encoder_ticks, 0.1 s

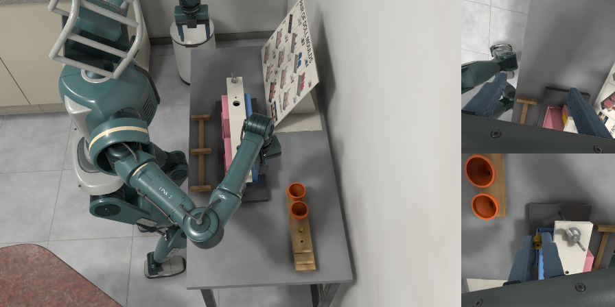R joints 88 62 -79 114 -88 99 -42, 412 -276 192, 1 -1 -100, -100 -7 -1, 12. L joints 104 72 -85 129 -75 102 -44, 330 277 241, 0 0 -100, 97 -23 0, 80. Torso joints 358. Base. Camera 215 -969 1378, 9 54 -84, 97 -24 -5
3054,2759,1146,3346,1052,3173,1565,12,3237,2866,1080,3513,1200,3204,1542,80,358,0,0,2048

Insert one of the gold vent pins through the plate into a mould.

3097,2689,1147,3396,1102,3193,1691,0,3234,2865,1085,3512,1200,3206,1542,80,358,0,0,2048
